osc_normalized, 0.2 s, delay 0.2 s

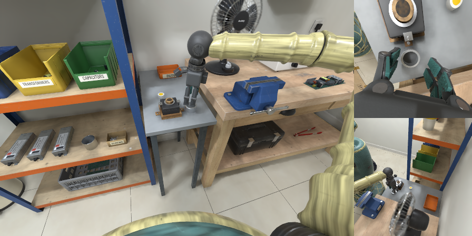R 657 -213 72, 14 2 -99, 88 -46 11, 69. Base. Camera 131 -20 450, 72 -17 -67, -23 -97 0

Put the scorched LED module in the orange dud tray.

[0.009, 0.106, 0.126, 0.167, -0.213, -0.300, -0.24, 0.000, 0.000, 0.000]
